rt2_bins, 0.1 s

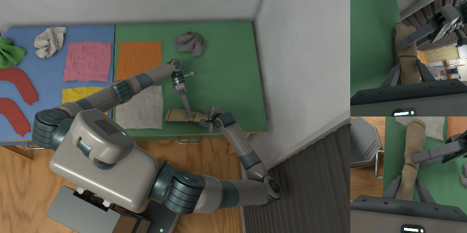R 522 -167 852, 21 45 -87, 87 33 37, 54. L 507 -103 867, -63 -67 -40, -41 -15 90, 55. Base. Camera -28 -256 2357, 31 14 -94, 43 -91 1

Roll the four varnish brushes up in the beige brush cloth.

0 129 128 127 128 127 128 152 128 128 128 128 128 128 153 128 128 128
